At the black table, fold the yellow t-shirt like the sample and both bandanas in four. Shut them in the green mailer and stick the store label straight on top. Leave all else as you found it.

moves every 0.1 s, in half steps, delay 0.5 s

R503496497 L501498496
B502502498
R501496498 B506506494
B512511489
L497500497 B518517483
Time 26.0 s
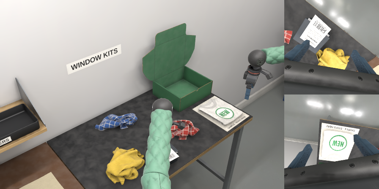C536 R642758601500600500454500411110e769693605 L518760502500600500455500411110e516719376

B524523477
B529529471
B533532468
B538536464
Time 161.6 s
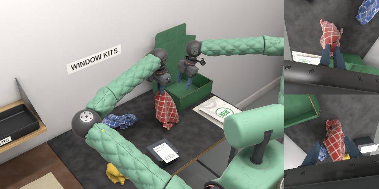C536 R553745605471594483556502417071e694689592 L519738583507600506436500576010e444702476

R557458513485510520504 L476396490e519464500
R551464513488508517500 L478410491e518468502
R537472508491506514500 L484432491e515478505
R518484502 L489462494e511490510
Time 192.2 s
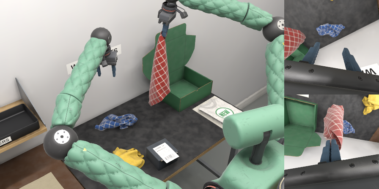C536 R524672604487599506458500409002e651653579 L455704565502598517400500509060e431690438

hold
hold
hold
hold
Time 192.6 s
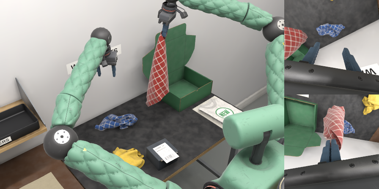C536 R524672604487599506458500409002e651653579 L455704565502598517400500509060e431690438

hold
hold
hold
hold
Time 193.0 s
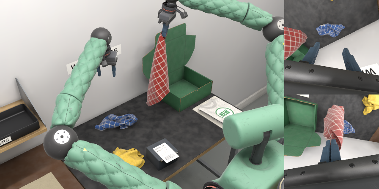C536 R524672604487599506458500409002e651653579 L455704565502598517400500509060e431690438

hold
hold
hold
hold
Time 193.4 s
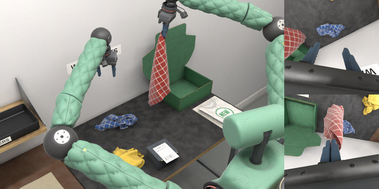C536 R524672604487599506458500409002e651653579 L455704565502598517400500509060e431690438

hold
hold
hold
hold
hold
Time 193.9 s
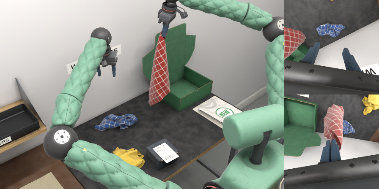C536 R524672604487599506458500409002e651653579 L455704565502598517400500509060e431690438

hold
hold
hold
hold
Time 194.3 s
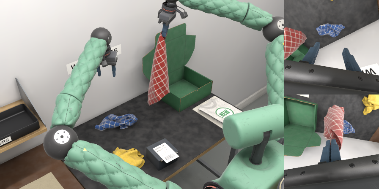C536 R524672604487599506458500409002e651653579 L455704565502598517400500509060e431690438

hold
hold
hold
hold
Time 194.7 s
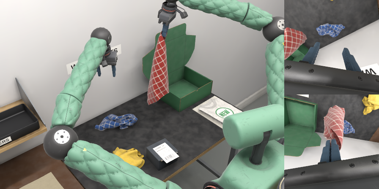C536 R524672604487599506458500409002e651653579 L455704565502598517400500509060e431690438

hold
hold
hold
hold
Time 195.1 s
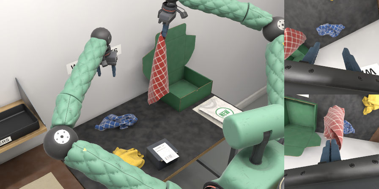C536 R524672604487599506458500409002e651653579 L455704565502598517400500509060e431690438

R501496496501494498500 L501502498504502499500
R501496496501488498500 L501508498509504497500
R499498496501480498500 L501514498514506496500
R497498495501474498500 L503520499518508496500
R497496495501472498500 L504520501521510494500
R500496494501472498500 L504522501521510494500
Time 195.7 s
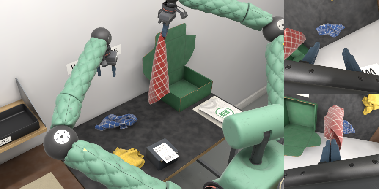C536 R524672604487599506461500408002e651653579 L455705566502598519400501510060e431691438

R500498494501472498500 L504522501521510494500
R501498496501470498500 L506520502523510495500
R499496496501470498500 L508520503521510494500
R499496496501472498500 L508520503521510494500e485540482
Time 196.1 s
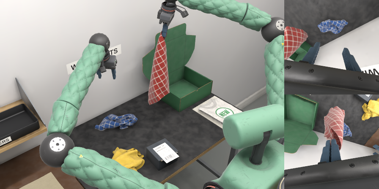C536 R523672603488599504478501402002e650654580 L455709566508595531401503516060e426697433

R499498496499472497500 L509522505521512494500
R501498496499470497500e473520518 L509522505521510494500
R501496496501470498500 L509522505521510494500
R501498496501472498500 L509520505523510495500
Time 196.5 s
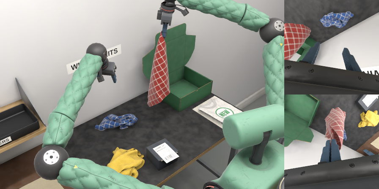C536 R523672603489599502497501400002e648656581 L456714567513589543403503522060e422705427

R504498495501472498500 L511520506521510494500
R503496497501470496500e472520516 L511520506521510494500
R503496499501470496500 L511518506521510494500
R503498499499470497500e470526520 L511520506521510494500
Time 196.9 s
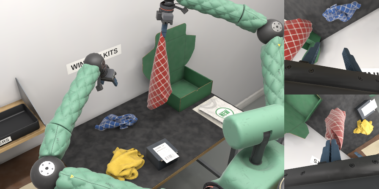C536 R522672602490600499518501402002e646658584 L457719568520582554405503530060e419713421

R503498497501472498500 L513520506521510494500
R505498497501472498500e473524516 L513518506519510494500
R504496495501470498500 L515520507518512491500
R503498499501470498500 L514518509516512489500
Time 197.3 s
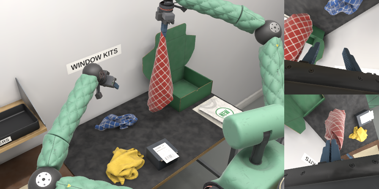C536 R522671602493600498538501407002e644661585 L459723569527572564407502537060e417722417

R503498499503472499500e477520513 L516520509516512489500
R505498497502472501500 L516518508516512489500
R505498497502470501500e478522516 L518518508517512487500
R505496497503470499500 L520518509517512487500
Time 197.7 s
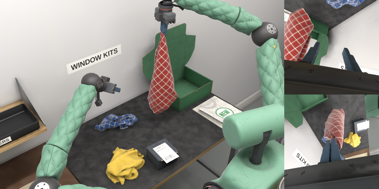C536 R522672601495600497556500417002e642664588 L461728571536561571411501545060e415731414

R504498499503470499500e472522514 L522518509516512489500
R504498499501472498500e472528516 L524518510516512489500e503554518
R504498499501472498500e471530518 L525518513516512489500e504558520
R505496497503472499500e468536521 L525518513516510489500
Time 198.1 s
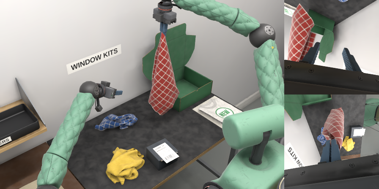C536 R522672601496600497574501433002e641667590 L464733573548547574415504553060e415741414

R505498497503470499500e470538522 L528518511516510489500
R505500497500470500500 L528518511516512489500
R505498497500472500500 L528516511515512488500
R506496496502472501500e490500499 L530516512515512486500
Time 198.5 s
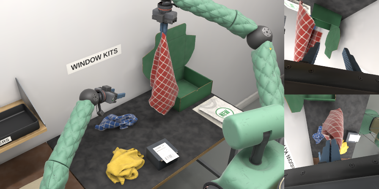C536 R522672601498600498585501447002e638670592 L468737575557536574420504560060e415752415

R506496496503470499500 L532516513517512487500
R505496497503470499500 L530518512516512489500
R503500499503470499500e487502500 L529516514516512489500
R503498499502472501500 L529516514516512489500
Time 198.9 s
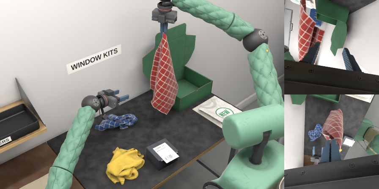C536 R523672601499600498594501466002e636675595 L473741578565523572425504566060e416765419

R505496497502478501500 L528512511514510490500
R505496497502484501500 L521508507509506492500
R501498496500502500500 L501502498500500500500
hold
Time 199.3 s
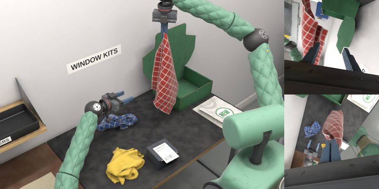C536 R523672601500600500599500487002e636674594 L479745580573509568432502573060e420780425

L500500500
hold
hold
R499496497 L501498498
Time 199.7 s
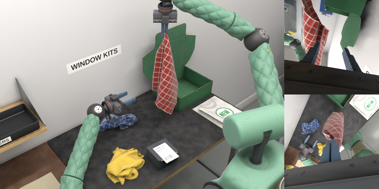C536 R524672601499600500600501495002e637673594 L481746581575504566434500575060e422785427

Le499494504
Le496484505
L499494497e495480503
hold
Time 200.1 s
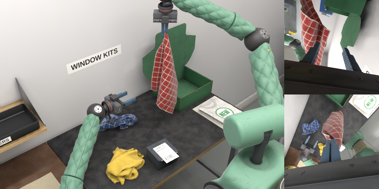C536 R524672601499600500600501495002e637673594 L481746581575504566434500575060e423785427

hold
hold
hold
hold
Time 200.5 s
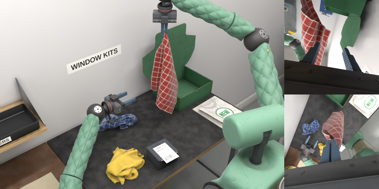C536 R523672601500600500600500495002e637673594 L481747582575504566434501575060e421782426

hold
hold
hold
L503496499
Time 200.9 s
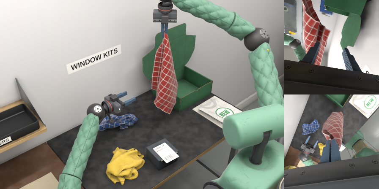C536 R523672601500600500600501495002e637673594 L481746581575504566434501575060e421781426

hold
hold
hold
hold
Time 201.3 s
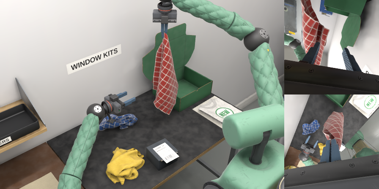C536 R523672601500600500600500495002e637673594 L481746581575504566434501575060e421781426

hold
hold
hold
hold
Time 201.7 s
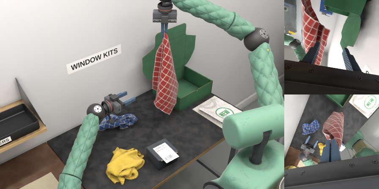C536 R523672601500600500600500495002e637673594 L481746581575504566434501575060e421781426

hold
hold
hold
hold
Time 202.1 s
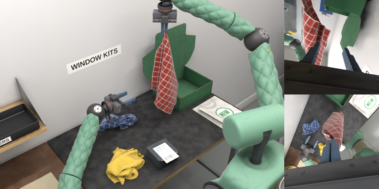C536 R523672601500600500600500495002e637673594 L481746581575504566434501575060e421781426

hold
hold
hold
hold
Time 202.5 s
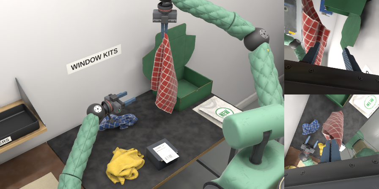C536 R523672601500600500600500495002e637673594 L481746581575504566434501575060e421781426

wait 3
Le500496506
Le493474502
Le489458496
Le488450498
Le490452499
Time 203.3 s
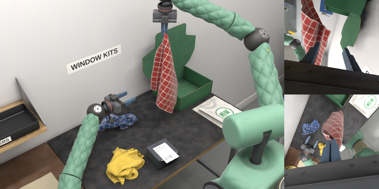C536 R523672601500600500600500495002e637673594 L481746581575504566434501575060e421781426

Le491452501
Le492452499
Le493452502
Le495456503
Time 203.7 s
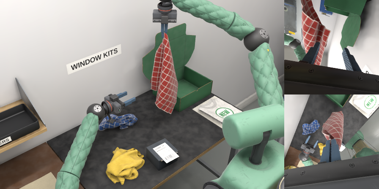C536 R523672601500600500600500495002e637673594 L481746581575504566434501575060e419773424

Le497466503
hold
hold
hold
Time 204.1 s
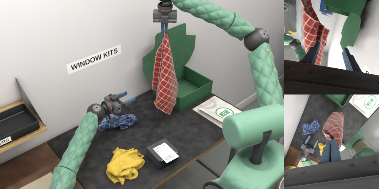C536 R523672601500600500600500495002e637673594 L481746581575503566434501575060e416761422

hold
hold
hold
hold
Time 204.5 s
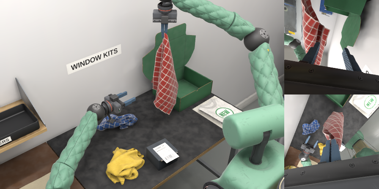C536 R523672601500600500600500495002e637673594 L481746581575504566434501575060e416756421

hold
hold
hold
hold
hold
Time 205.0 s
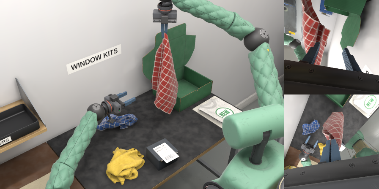C536 R523672601500600500600500495002e637673594 L481746581575504566434501575060e416756421

hold
hold
hold
R503498499500494500500 L507496498499500502500
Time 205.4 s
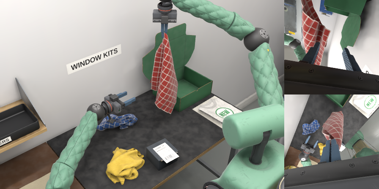C536 R523672601500600500600500495002e637673594 L481746581575504566434501575060e416756421

R503498499500488500500e488500498 L513496498497502503497e502508513
R504498499500482500500 L522496497496502505500e503504518
R505496497500476500500 L527498496496502507500e503502518
R503498499500474500500 L528496497496502507500e503498518
R503498499500472500500 L530498499494502506496e503496522
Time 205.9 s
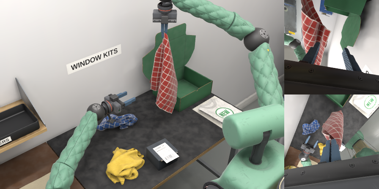C536 R523672601500600500600500496002e637673594 L481746581575504566434501575060e416756421

R503498499500472500500 L528498499494502506500e503496522
R503496499500472500500e487504502 L528498497496502507500e502496520
R503496499500474500500 L528496497496502507500e503498518
R503496497500474500500 L530496497496502507496e503494522
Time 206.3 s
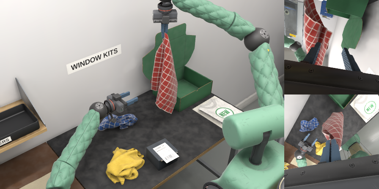C536 R523672601500600500599500514002e637673594 L486746581576510564435500576053e416754423

R503498497500472500500e487506502 L530496497494502506500e503496522
R503498499500472500500 L528496499494502506500e504498525
R503496499500472500500 L527496496496502507500e504500520
R503498499500474500500e487506500 L528496497495502509496e503496522
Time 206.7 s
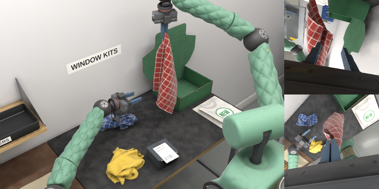C536 R523672601500600500595500531002e637673594 L491746580576515563436500577053e416752424

R503498499500474500500 L528496497495502509500e504488525
R503496497500474500500 L528496497494502506500e504484525
R503496497499478502500e487504502 L522496499496502505500e503486518
R503498499500484500500 L517498499497500503500e502494513
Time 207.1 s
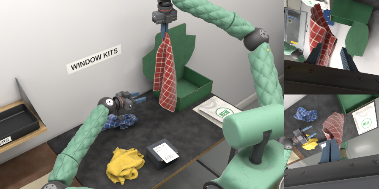C536 R523672601500600500587500549002e636673595 L497746580576521561437500578049e416750427

L511496499
R501498496500496500500
hold
hold
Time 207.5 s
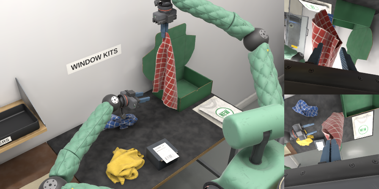C536 R523672601500600500577500564002e637673594 L502746580576527559438500579045e417745429

hold
hold
hold
R503496499
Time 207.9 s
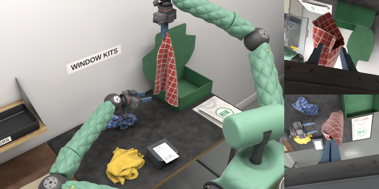C536 R523672601500600500574500567002e637673594 L503746580576527559438500579045e417744430

hold
R503496497
R503496497
hold
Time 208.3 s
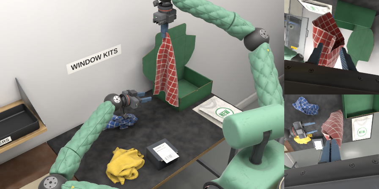C536 R524672601500600500574500567002e637673594 L503746580576527559438500579045e417744430

hold
hold
hold
hold
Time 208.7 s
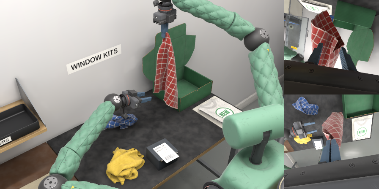C536 R524672601500600500574500567002e637673594 L503746580576527559438500579045e417744430

hold
hold
hold
hold
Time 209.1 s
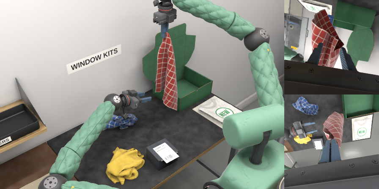C536 R524672601500600500574500567002e637673594 L503746580576527559438500579045e417744430

hold
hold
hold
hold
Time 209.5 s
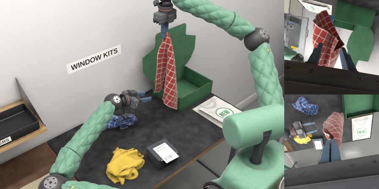C536 R524672601500600500574500567002e637673594 L503746580576527559438500579045e417744430

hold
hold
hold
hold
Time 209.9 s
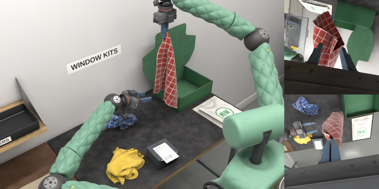C536 R524672601500600500574500567002e637673594 L503746580576527559438500579045e417744430

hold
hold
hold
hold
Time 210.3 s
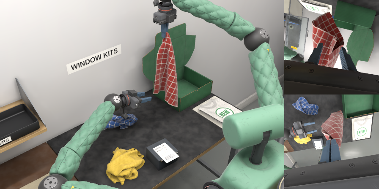C536 R524672601500600500574500567002e637673594 L503746580576527559438500579045e417744430

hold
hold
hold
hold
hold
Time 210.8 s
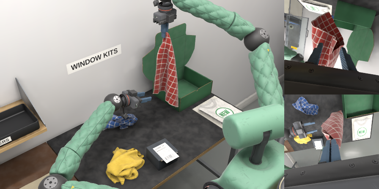C536 R524672601500600500574500567002e637673594 L503746580576527559438500579045e417744430

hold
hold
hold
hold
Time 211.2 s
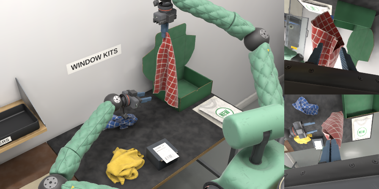C536 R524672601500600500574500567002e637673594 L503746580576527559438500579045e417744430

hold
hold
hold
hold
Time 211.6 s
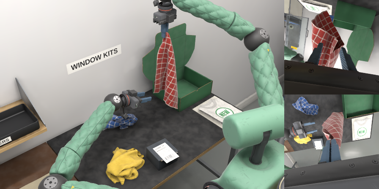C536 R524672601500600500574500567002e637673594 L503746580576527559438500579045e417744430

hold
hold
L505498504499504502500
L505500510499506502500
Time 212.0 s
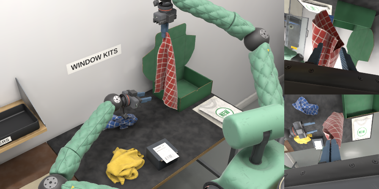C536 R524672601500600500574500567002e637673594 L503746580576527559438500579045e417744430

L506502519500508500500
L507504523500512500500
L511504525500514500500
L514504521502512501500
L517502518502510501500
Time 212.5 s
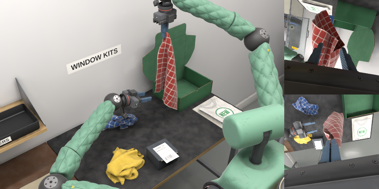C536 R524672601500600500574500567002e637673594 L503746581577528558440500580045e417744432

L518504516500508500497
L520506515
L523504514500500500496
L523504512
